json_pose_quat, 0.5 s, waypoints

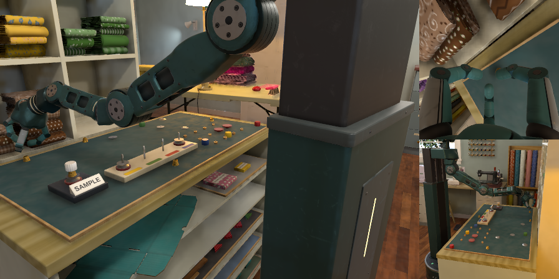R 757 265 840, 41 29 -87, -71 -50 -50, 27, tips 0 -22 136, 19 11 136, -19 11 137. Base. Camera -282 418 1145, 69 -65 -32, -68 -73 -1
{"arm": {"position": [0.757, 0.265, 0.840], "rotation": [0.230, -0.857, 0.445, -0.119], "gripper": 0.027, "thumb": [0.000, -0.022, 0.136], "index": [0.019, 0.011, 0.136], "middle": [-0.019, 0.011, 0.137]}, "base": [0.000, 0.000, 0.000]}

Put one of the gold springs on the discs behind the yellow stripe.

{"arm": {"position": [0.757, 0.265, 0.807], "rotation": [0.226, -0.859, 0.443, -0.117], "index": [0.019, 0.011, 0.137]}, "base": [0.000, 0.000, 0.001]}
